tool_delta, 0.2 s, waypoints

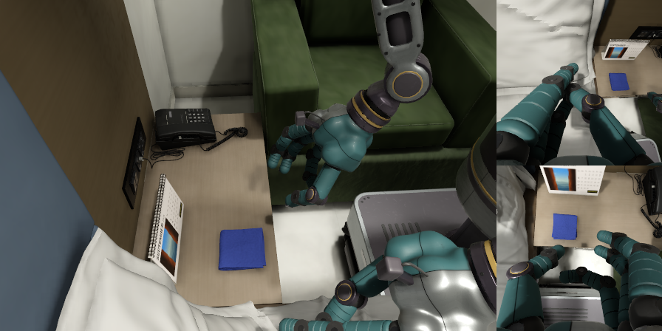R 98 689 536, -54 84 -3, -9 -2 100, 70, tips 0 -49 232, 37 52 234, 0 49 234, -37 -29 185. L 100 562 178, -71 70 5, 1 -6 100, 0, tips 0 -37 222, 37 -14 249, 0 -55 252, -37 -14 249. Camera 893, 0 76 65, 100 1 0

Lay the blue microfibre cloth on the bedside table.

done
